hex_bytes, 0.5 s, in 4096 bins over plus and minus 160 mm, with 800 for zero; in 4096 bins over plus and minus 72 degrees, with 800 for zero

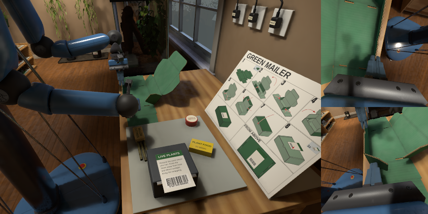R -156 440 658, -18 56 81, 98 0 21, 0. L -219 418 853, 6 96 -26, -98 0 -21, 3. Base. Camera 1239, -2 56 83, 100 3 0

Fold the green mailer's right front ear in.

995899A597F780080AFFF800800800800800800FFF800800800
